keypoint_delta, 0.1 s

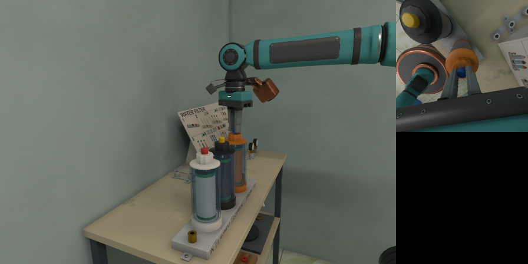R 115 181 813, 0 100 0, -57 0 82, 17. Camera 421, -1 23 97, 100 3 0

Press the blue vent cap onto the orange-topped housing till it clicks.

R500511500491500514510500487
